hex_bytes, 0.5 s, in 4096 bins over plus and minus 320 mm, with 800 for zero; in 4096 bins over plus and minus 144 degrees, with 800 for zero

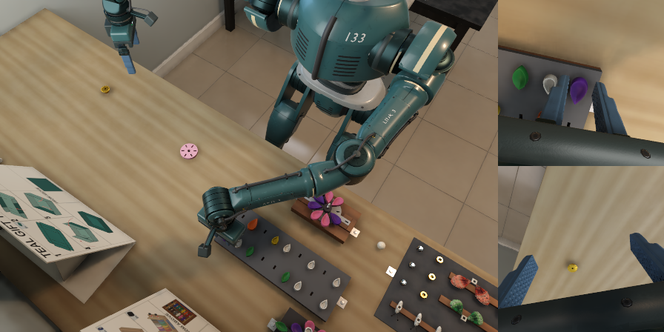R -329 745 795, -1 100 -1, 7 -1 -100, 110. L -60 911 307, 0 100 0, -81 0 59, 29. Base. Camera 962, 1 87 50, 100 -1 0

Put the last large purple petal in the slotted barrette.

8008008008008008000007F57FF851800800800BC5800800800
